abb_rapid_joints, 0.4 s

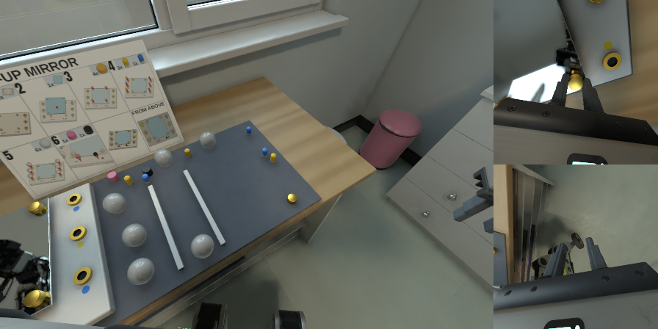R joints 98 94 -104 126 85 -85 55, 300 -385 155, 0 0 -100, -38 -92 0, 36. L joints 105 110 -122 83 -93 73 -24, 207 644 68, 0 0 -100, -2 100 0, 25. Torso joints 404. Base. Head 5 52. Camera 114 5 510, 61 5 -79, 8 -100 0
T_ROB_R: MoveAbsJ [97.6,94.4,-104.5,126.4,85.3,-84.7,54.7], vmax, fine, tool0;
T_ROB_R: g_MoveTo 35.8;
T_ROB_L: MoveAbsJ [105.4,110.0,-121.7,82.6,-93.4,72.5,-24.3], vmax, fine, tool0;
T_ROB_L: g_MoveTo 24.8;
Set_torso [403.6];
Set_base [0.0,0.0,0.0];
Set_head [4.5,52.0];

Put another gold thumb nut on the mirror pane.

T_ROB_R: MoveAbsJ [97.7,94.2,-104.4,126.4,85.4,-84.9,54.9], vmax, fine, tool0;
T_ROB_L: MoveAbsJ [103.6,109.1,-121.7,81.7,-91.7,71.0,-80.4], vmax, fine, tool0;
T_ROB_L: g_MoveTo 0.0;
